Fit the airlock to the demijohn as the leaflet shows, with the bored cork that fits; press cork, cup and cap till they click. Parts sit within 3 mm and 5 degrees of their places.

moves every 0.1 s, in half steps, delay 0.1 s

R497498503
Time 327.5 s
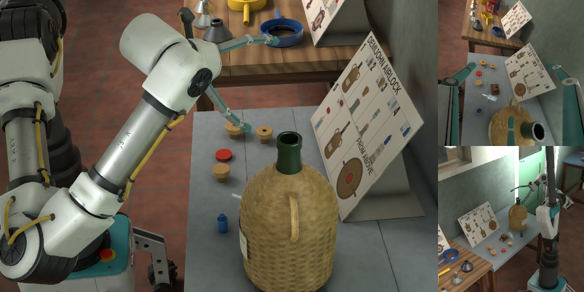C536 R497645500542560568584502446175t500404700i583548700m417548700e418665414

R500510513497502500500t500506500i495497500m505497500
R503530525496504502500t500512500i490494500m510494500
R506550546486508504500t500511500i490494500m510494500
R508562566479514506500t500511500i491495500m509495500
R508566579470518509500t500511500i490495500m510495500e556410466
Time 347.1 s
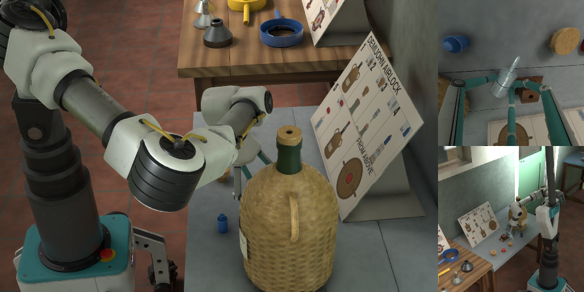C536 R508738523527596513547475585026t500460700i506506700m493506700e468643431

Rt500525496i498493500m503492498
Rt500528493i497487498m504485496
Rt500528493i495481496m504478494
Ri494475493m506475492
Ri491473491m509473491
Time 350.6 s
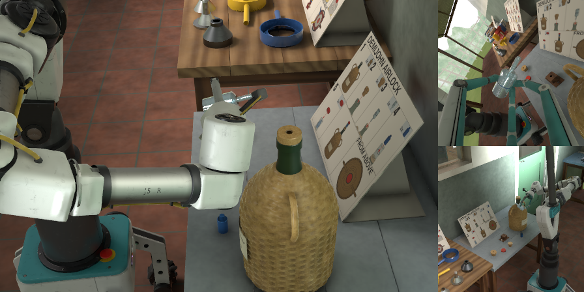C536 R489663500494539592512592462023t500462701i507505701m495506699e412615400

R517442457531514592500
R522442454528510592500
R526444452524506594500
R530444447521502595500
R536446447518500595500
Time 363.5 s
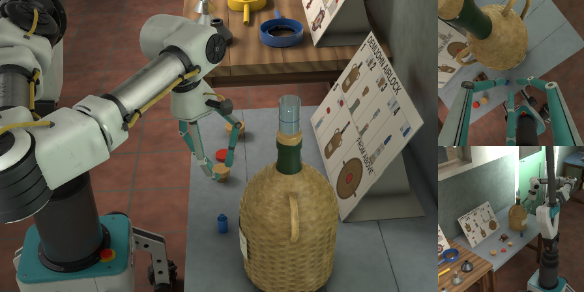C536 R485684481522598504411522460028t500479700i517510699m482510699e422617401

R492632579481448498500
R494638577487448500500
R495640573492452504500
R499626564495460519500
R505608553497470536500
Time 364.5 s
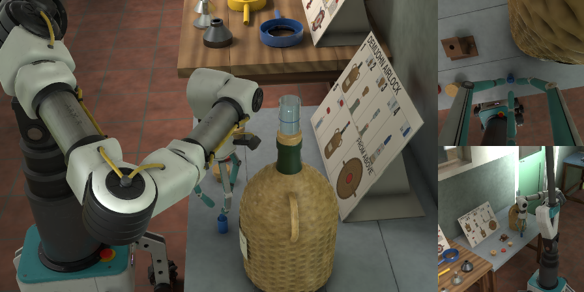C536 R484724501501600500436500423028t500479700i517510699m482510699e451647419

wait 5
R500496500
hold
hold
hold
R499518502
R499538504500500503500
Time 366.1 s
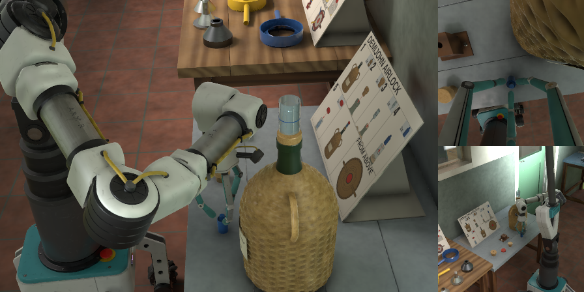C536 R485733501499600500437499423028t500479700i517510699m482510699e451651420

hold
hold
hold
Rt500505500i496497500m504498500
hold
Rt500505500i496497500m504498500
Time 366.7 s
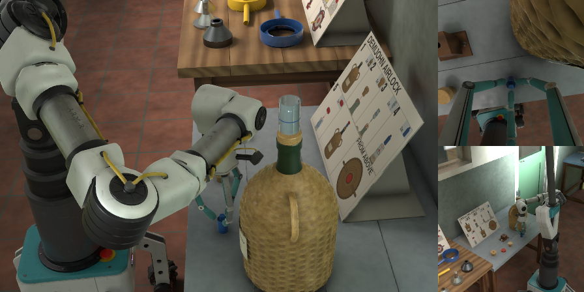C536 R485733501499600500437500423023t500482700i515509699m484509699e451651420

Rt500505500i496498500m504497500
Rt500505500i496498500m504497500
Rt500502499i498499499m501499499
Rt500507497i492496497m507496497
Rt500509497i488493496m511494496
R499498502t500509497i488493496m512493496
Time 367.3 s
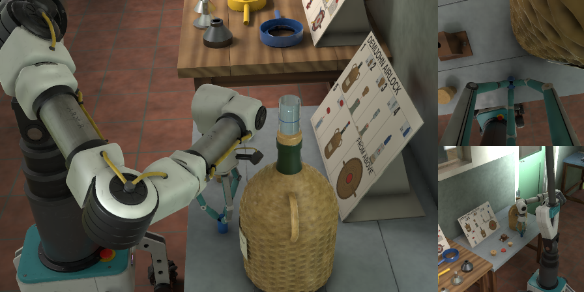C536 R485733501499600500437500423011t500490698i510506699m488506699e451651420

Rm513493496
hold
hold
R503474503
R507446503501502496500
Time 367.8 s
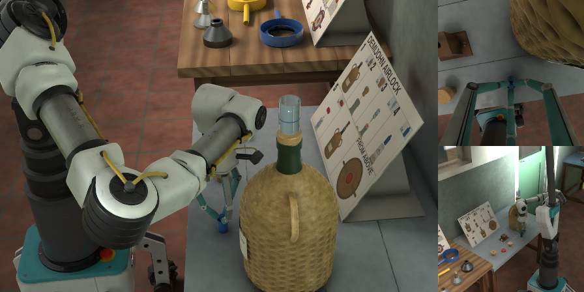C536 R485733501499600500437500423011t500490699i511506699m489506699e451651420

R515406504501508480500
R519378505500514462500
R522366505503518443500
R525364505503522433500e481444469
R530360501505526437500
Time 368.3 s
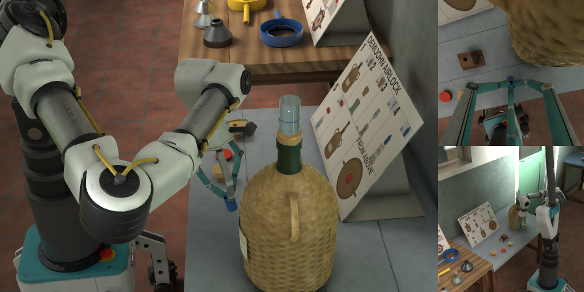C536 R490715502519598500433513427011t500490698i511506699m489506700e450645417

R537352499506530448500
R543346494508532465500
R547342489511536480500
R547340484512536492500
R546340478514538496500
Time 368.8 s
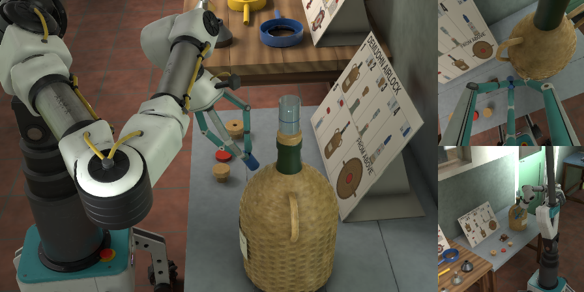C536 R499686501546589498426537443011t500490698i511506699m489506700e452636415

R543340473514538496500e523442506
R541340469514538496500e517424501
R537340461514536496500e500408490
R534340455513534497500e492398488
R530342444512532502500e477392484
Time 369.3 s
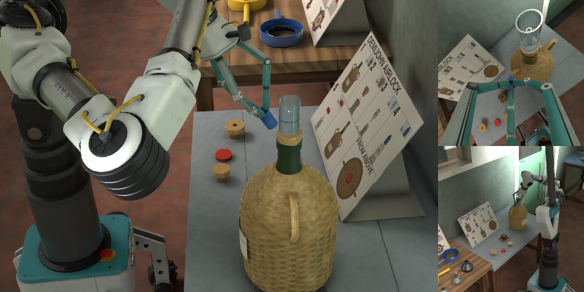C536 R508656494547588495416543466011t500490698i511506699m489506700e457624417

R526346439511530512500e473390486
R523358434511526527500e478400492
R519376433511522540500e487408503
R512406440510516539500
R507436454506512528500
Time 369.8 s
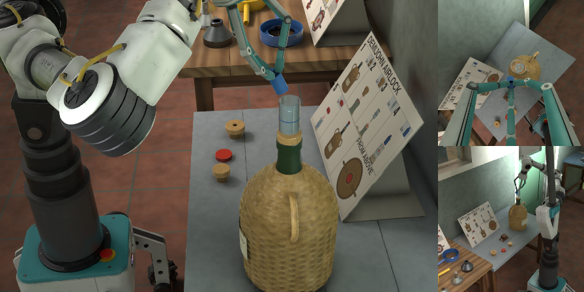C536 R512630482533594494406532485011t500490698i511506699m489506700e455604416

R500464472
hold
Re481486492
Re481488492
hold
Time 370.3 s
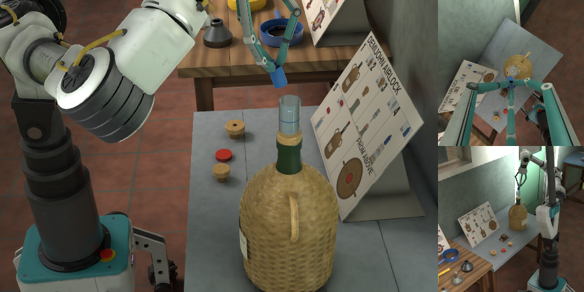C536 R512624477524597495403523490011t500490698i511506699m489506700e455599417

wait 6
R497498503
hold
hold
R515506491503500513500
R530516478505500525500
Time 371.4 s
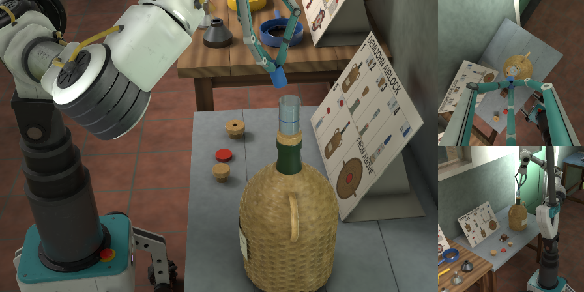C536 R512624477524597495403523490011t500490698i511506699m489506700e454597416

R543526473507500536500
R543534476507500539500
R532538482505500535500
R522540492503500528500
R511538496500500518500
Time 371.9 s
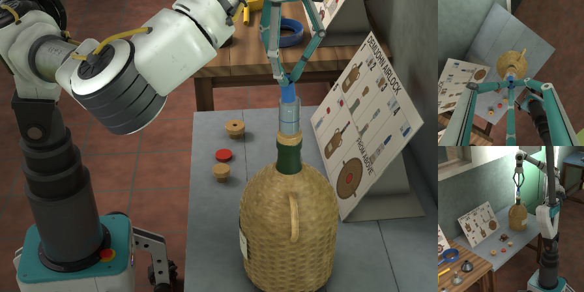C536 R518630473502600499401502490011t500490698i511506699m489506700e459598420

R504536501
R499532502
R497528503
R496520502
R499512502
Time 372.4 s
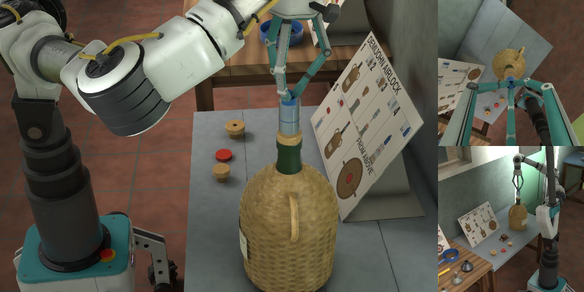C536 R519637473496600499401495490011t500490698i511506699m489506700e460599421

hold
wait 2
R497498503t500507498i489494496m511494496
Rt500502499i495497497m506497497
Rt500496501i501501500m500500499
Rt500494501i503502500m497502500
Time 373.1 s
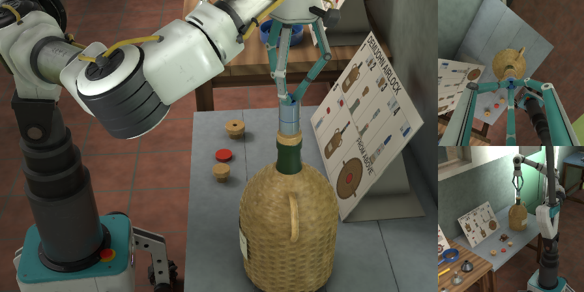C536 R519638473496600499401496490011t500490698i511506699m489506699e460600420

Rt500494501i503503501
hold
Rt500495501i501501500
Rm497502501
Ri502501500
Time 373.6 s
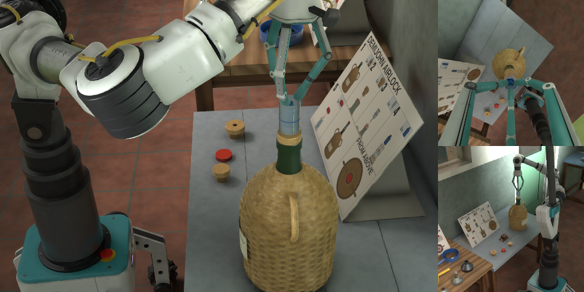C536 R519638473496600499401496490016t500486699i513508699m488507699e460600420

Ri501501500
Rt500495502m496502502
Rt500494502
hold
R493496512t500488501i505503500m490506501
R482490529501502498500t500480501i510505500m483510501e496486499
R462492559499502492500t500472501i514508501m476514501e487476494
R438504592498504480500t500481500i512506501m488507500e476472488
R421522613499504466500t500498499i507504500m498501499e471484484
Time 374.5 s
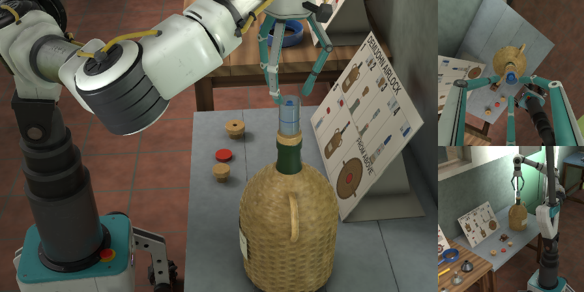C536 R517638477498600499400497491058t500461700i526515700m468518700e460598420

R412538624501506454500t500506500e469494478
R411552626504506447500t500506500m503499500e474502479
R415562624508506442500t500503500
R417568624513506443500
R420574623516506451500
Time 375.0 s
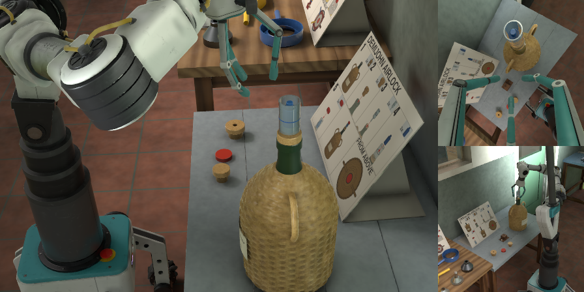C536 R503646500529596499404529495058t500465700i530517699m470518700e456595419

R427580624519504467500
R433586623521504481500
R440592621521504494500
R444596619520504501500
R451600617519504505500
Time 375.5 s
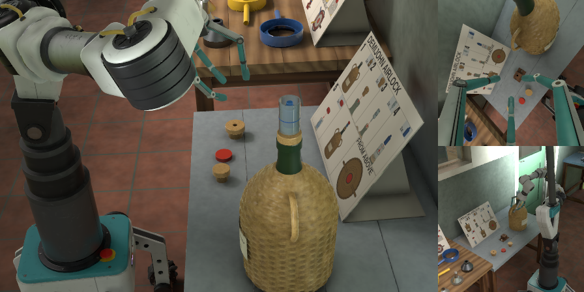C536 R491662523547588508412547503058t500465700i530517699m470518700e468595429

R455604616519504505500
R460610612521504506500
R466614609521504506500e567582601
R472618604517504511500e555590591
R480622600512504517500e544592582
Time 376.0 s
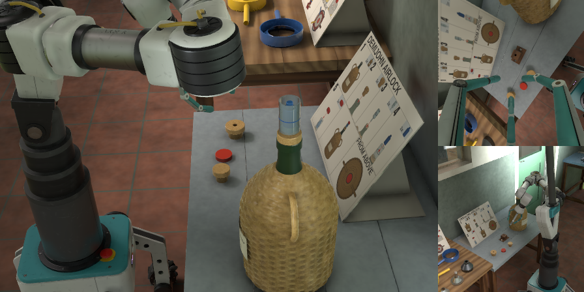C536 R484682545544588517410543511058t500465700i530517699m470518700e486605451

R490626595504504527500e533594573
R499628590496504540500e524592569
R508630582486504548500e519588572
R516632575480506553500e514586581
R523632567477506551500e510584586
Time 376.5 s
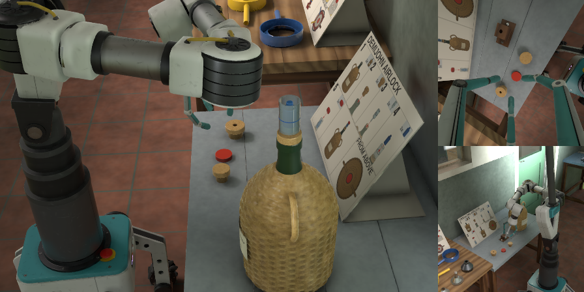C536 R482707562524596514403522514058t500465700i530517699m470518700e494622468

R524630556477506544500
R520616542483506530500
R514590527489504517500
R507560513494502508500
hold
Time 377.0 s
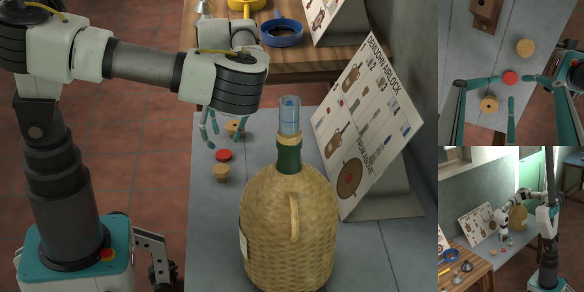C536 R484730570501600501401500516058t500465700i530517699m470518700e495637483

hold
hold
hold
hold
R501520498
R503542497
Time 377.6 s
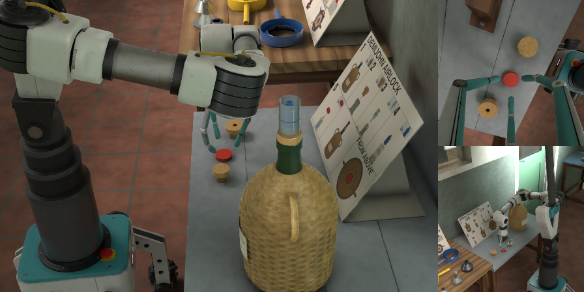C536 R484733571500600500401500516058t500465700i530517699m470518700e494639485

R501554496
R500552497
R500534500
hold
hold
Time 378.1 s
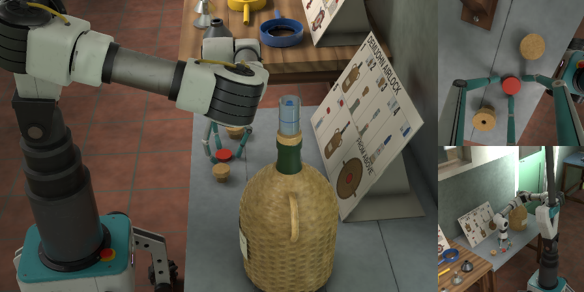C536 R485742570500600500401500516058t500465700i530517699m470518700e493644485

hold
hold
R500502500t500505500i496498500m504497500
R500504500
Rt500505500
Rt500505500i496498500m504497500
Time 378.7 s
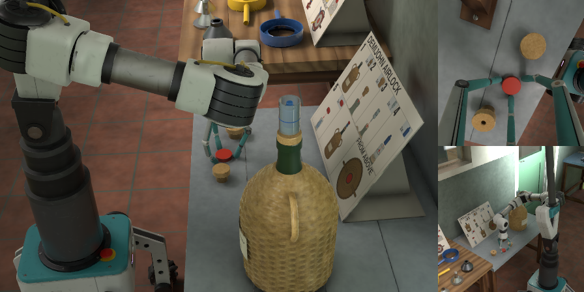C536 R485742570500600500401500516052t500469700i529517699m472517700e493644485

Rt500505500i496498500m504497500
Rt500505500i496498500m504497500
Rt500505500i496498500m504497500
Rt500505500i496498500m504497500
R498500499t500501500i500500501m501500500
R498478499t500509497i489493497m512493497
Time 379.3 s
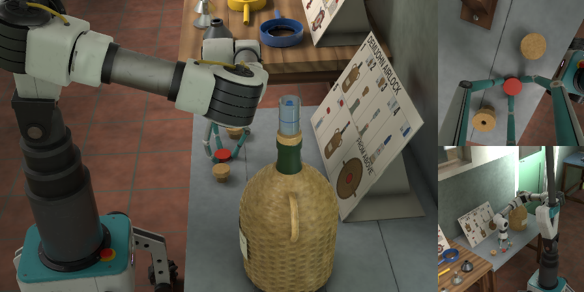C536 R485742570500600500401500516043t500476700i526515699m475515700e493644485

R499448494501496498500t500518494i477486493m523486492
R500404487505486491500t500525491i468481487m532481487
R499370479511474480500t500523492e510414444
R501354464514464467500m531483488
R499352453515456456500t500521493i468481488
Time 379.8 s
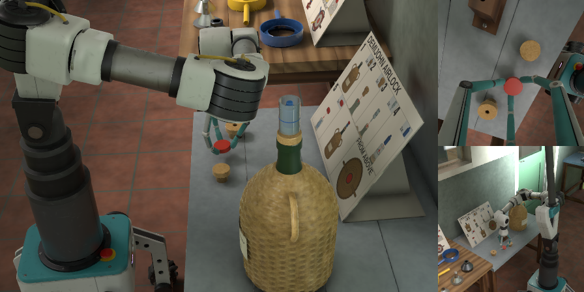C536 R485731569504600503401503511038t500479698i525515699m477513699e494638481

R500358443513452446500m532484488
R502364437508450442500e483394414
R504366431499448445500e478388420
R509368425488446451500e469384421
R514372419473444463500e461382422
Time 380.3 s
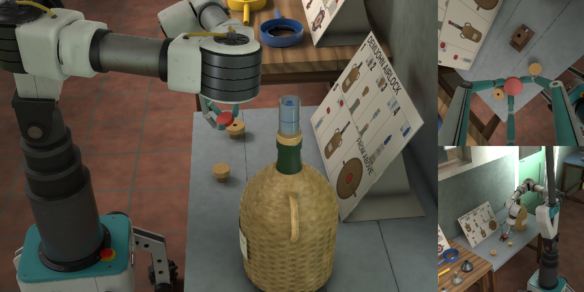C536 R488704559533593517408535482038t500479698i525515699m477513699e493617465

R518374414465442474500e447386416
R522378410458442482500i468482487m532485487e435394409
R523382405456440485500e423410398
R524386401453440488500e415422392
R526390398453440488500
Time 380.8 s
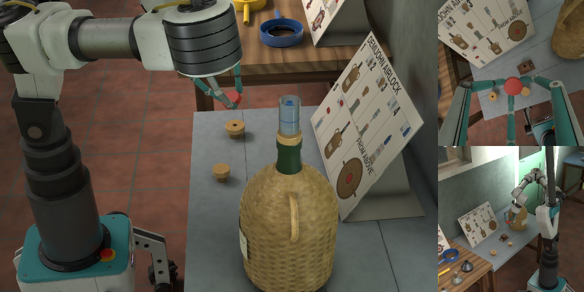C536 R493680542545588514431544442038t500479698i525515699m477514699e484596449

R527394393454440491500
R529398392452440492500
R530402387453440495500
R531404383453440498500
R533408380455440507500e402514418
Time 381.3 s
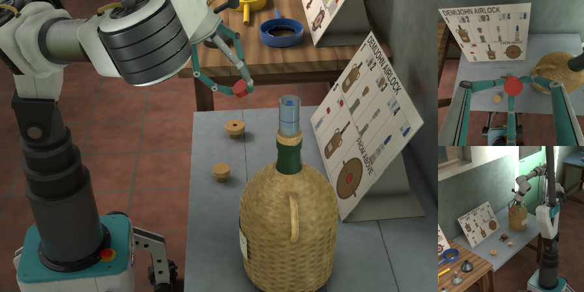C536 R499660521547588505463525410038t500479698i525514699m477514699e466587429

R536410377458442520500i467483488m532485488e415514433
R540416378465442533500e434516451
R543420378472444547500e454512465
R544424373481446555500
R545428372490448556500
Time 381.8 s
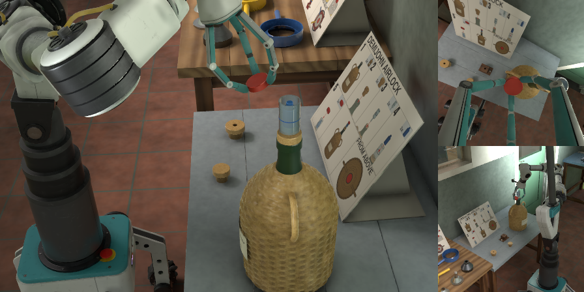C536 R506644497534594498499498400038t500479698i525515699m477514699e451589417

R544434370495452550500
R538444377500458541500
R530460400501468527500t500520494i467484487m533486488
R518476427500478516500
R508488458
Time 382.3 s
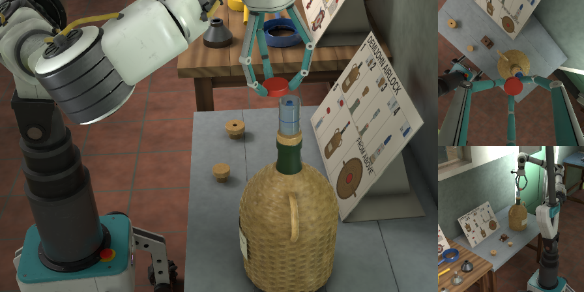C536 R513633473503600500530500405038t500479698i525515699m477514699e450591416

R504494480
hold
R500496500
hold
hold
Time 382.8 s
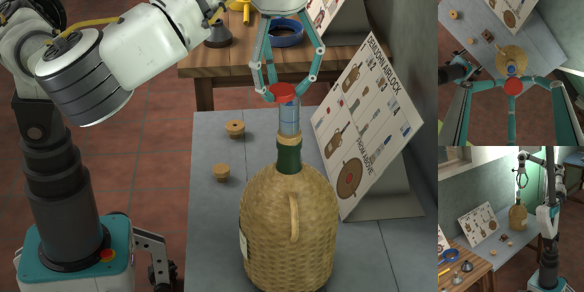C536 R514632467500600500535500406038t500480698i526515699m478515699e450591415

Rt500519494i466485487
hold
hold
R506508518
R513518531498500499500
R520526539
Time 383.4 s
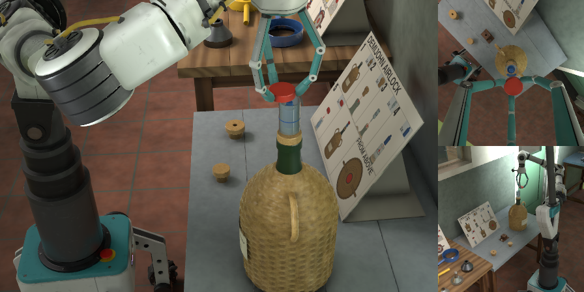C536 R515632468500600500535500406038t500480698i525515699m478515699e450591416

R518528538
R511526527e511502506
R506524515e500500500
R501522508e495502496
R499520504e497510495
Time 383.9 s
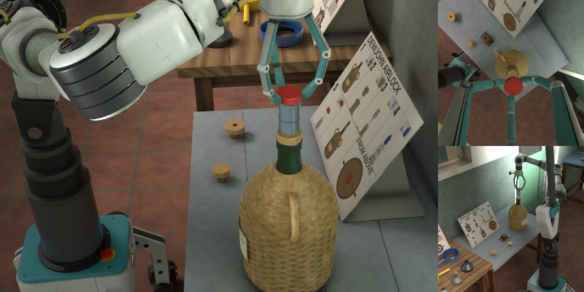C536 R518637473500600499535499406038t500480698i525515699m478515699e453591418

Rt501518495i465485487
hold
hold
hold
R499508502t501523492i458480481m539482483
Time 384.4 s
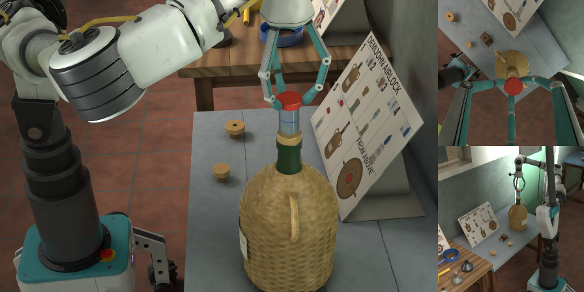C536 R518640474501600499535499406038t500480698i525516699m478514699e453591418

R499518502t501535486i444471470m553474472
R499518502t501536485i442470468m555473470
Rt501536485i442470468
R497514500500500500500t501535485i444471469m555473470
Rt501535486
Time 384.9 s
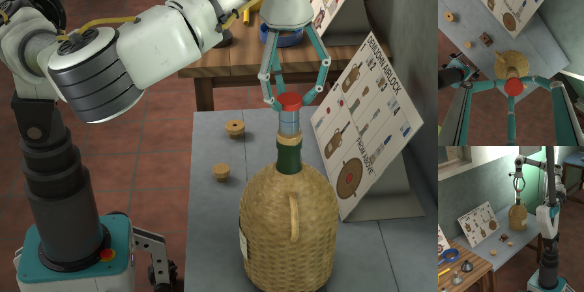C536 R518641474501600499535499406037t500481697i525516699m478514698e453592418

hold
hold
R500500500
R500490500
R499488502
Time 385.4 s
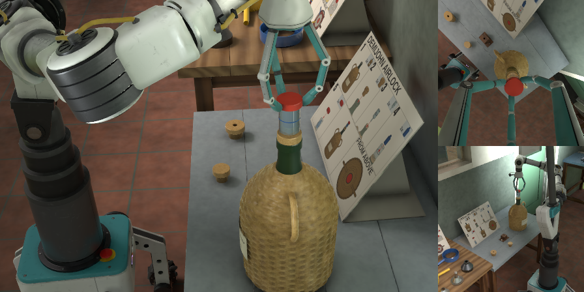C536 R518641474502600499535499406037t500481697i525516699m478514698e453592417

hold
hold
R496492502
Rt501534487i443472469m555474470
hold
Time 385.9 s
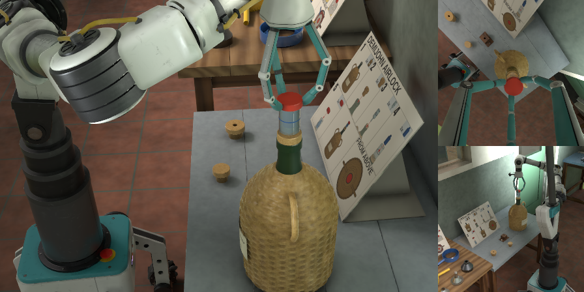C536 R518640474501600499535499406037t500481698i525515699m478514699e453592418

Rt501526490i455478479m544480480
R497496503t500509497i484492495m516493495
R497498503t500499500i501500500m499500500
Rt500499500i501500500m499500500
R499496502498500499500t500499500i501500500m499500500
R496474502498500493500t500499500i501501500m499501500
R493450502497500485500t500493500i504502500m496502500
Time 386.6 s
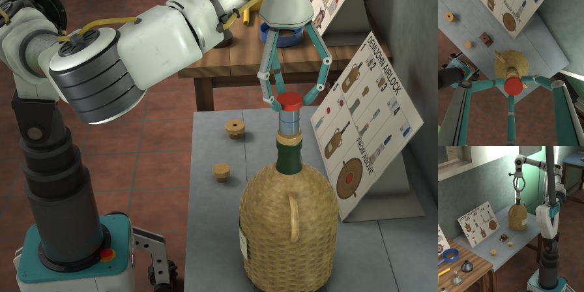C536 R518640474501600499535499406043t500478698i528517699m475515699e453592418

R479436506496500476500t500483501i509505500m490506500
R462436508493500471500t500480501i513507500m486507500
R437450514492500465500t500485501
R415464519490500458500i505502500
R398476520491500454500i500499500e420522456
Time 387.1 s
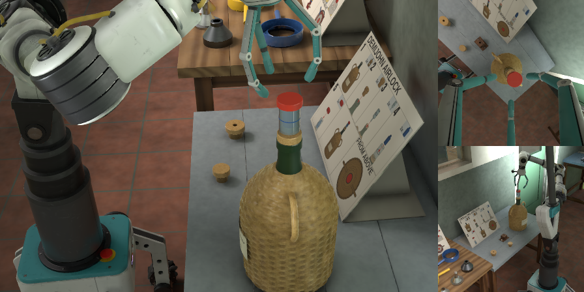C536 R514630474518598496534490406079t500455699i541524699m461523699e448590415

R396482521491500454500e420522458
R421488518494500467500
hold
hold
R495498503
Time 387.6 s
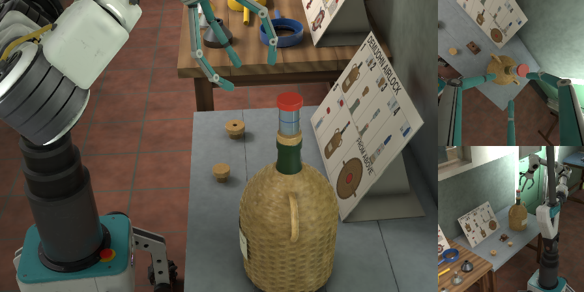C536 R500627477541591492530478407080t500454699i541523699m460523699e437593408

hold
hold
hold
hold
hold
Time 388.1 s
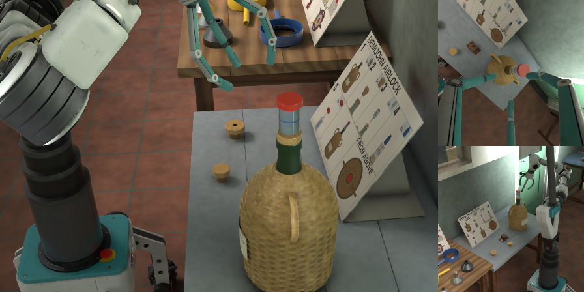C536 R500627477541591492530478407080t500454699i541523699m460523699e436593408

hold
hold
hold
hold
hold
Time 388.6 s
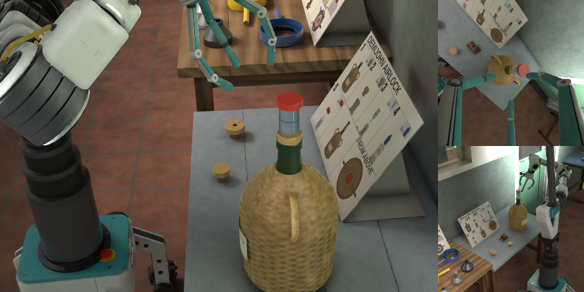C536 R500627477541591492530478407080t500454699i541523699m460523699e436593408

done
